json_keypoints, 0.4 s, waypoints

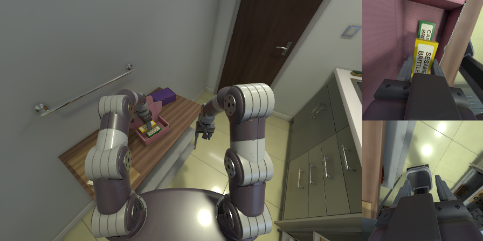R 441 -129 140, 1 0 -100, -1 -100 0, 64. L 547 228 116, -1 0 -100, -74 -68 1, 47. Base. Head 0 48. Camera 22 1 756, 67 0 -75, 0 -100 0
{"right": {"points": [439.5, -129.1, 260.3, 440.8, -86.8, 140.5, 440.3, -170.8, 140.2]}, "left": {"points": [548.6, 228.1, 235.6, 522.6, 205.7, 115.8, 572.0, 251.0, 115.3]}, "base": [0.0, 0.0, 0.000], "head": [0.001, 0.839]}

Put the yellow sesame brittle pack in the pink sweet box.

{"right": {"points": [439.6, -129.3, 260.2, 440.8, -86.9, 140.4, 440.4, -171.0, 140.1]}, "left": {"points": [570.8, 203.7, 170.1, 546.7, 181.6, 50.3, 594.0, 225.0, 49.9]}, "base": [0.0, 0.1, 0.000]}
